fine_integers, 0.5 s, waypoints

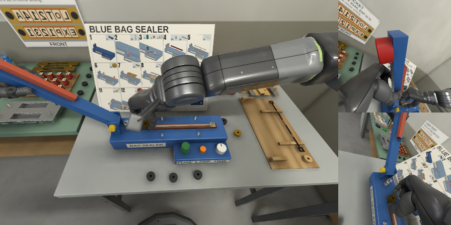R 425 45 90, 0 0 -100, 67 75 0, 17, tips 15 24 124, 15 70 125, 6 43 74, -10 40 66, -22 39 59. L 432 269 243, -3 -99 -17, -100 3 0, 16, tips 15 -25 124, 15 -66 126, 6 -45 62, -10 -43 55, -22 -41 51. Base. Head -4 40. Camera 167 -4 446, 63 -6 -77, -7 -100 1
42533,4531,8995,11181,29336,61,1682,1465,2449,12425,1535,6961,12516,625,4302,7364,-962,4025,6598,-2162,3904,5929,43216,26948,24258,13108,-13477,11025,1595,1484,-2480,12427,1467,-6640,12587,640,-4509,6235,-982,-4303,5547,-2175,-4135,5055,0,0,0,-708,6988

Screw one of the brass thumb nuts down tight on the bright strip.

42514,4527,8884,13160,28514,29,1037,1475,2693,12438,1475,6222,12527,588,4358,7309,-966,4025,6602,-2130,3923,5860,43203,26927,24304,13102,-13478,11014,110,1750,-3965,12049,1679,-5079,12158,640,-4515,6234,-992,-4322,5515,-2137,-4136,5058,13,-8,-1,-705,6986
